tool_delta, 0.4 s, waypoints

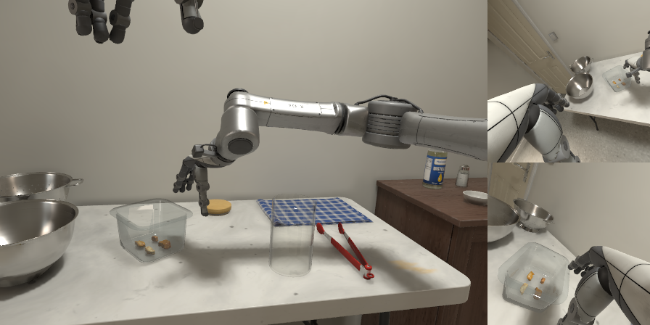R -121 269 767, -20 98 9, -57 -19 80, 104, tips 9 -10 133, 25 112 135, 7 113 135, -11 113 131. L -91 -54 336, 0 100 0, 83 0 -56, 104, tips 9 10 133, 25 -112 135, 6 -113 135, -11 -113 131. Camera 414, 1 22 97, 100 -3 0

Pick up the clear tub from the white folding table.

R580505506480492483500t500500500i500500500m500500500r500500500 L500500499500500500500
